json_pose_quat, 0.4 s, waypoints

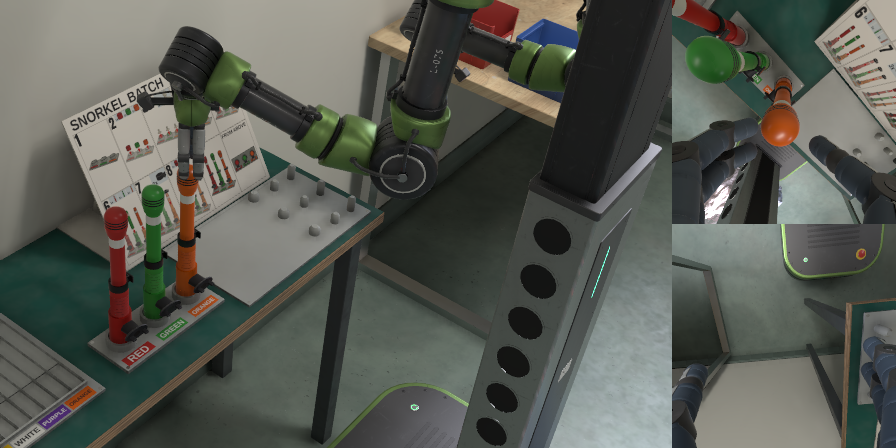R 334 -260 947, 0 0 -100, 0 100 0, 126, tips 0 -75 146, 12 74 147, -12 74 147. L 429 343 1063, -1 0 -100, 66 -75 -1, 43, tips 0 30 145, 12 -30 147, -12 -30 147. Base. Camera -468 1309 1984, 42 -67 -62, -80 -60 10
{"right": {"position": [0.334, -0.260, 0.947], "rotation": [0.002, 0.000, -1.000, -0.002], "gripper": 0.126, "thumb": [0.000, -0.075, 0.146], "index": [0.012, 0.074, 0.147], "middle": [-0.012, 0.074, 0.147]}, "left": {"position": [0.429, 0.343, 1.063], "rotation": [0.004, -0.936, -0.353, 0.005], "gripper": 0.043, "thumb": [0.000, 0.030, 0.145], "index": [0.012, -0.030, 0.147], "middle": [-0.012, -0.030, 0.147]}, "base": [0.000, 0.000, 0.000]}

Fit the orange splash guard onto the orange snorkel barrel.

{"left": {"position": [0.390, 0.290, 1.092], "rotation": [0.004, -0.936, -0.352, 0.007]}}
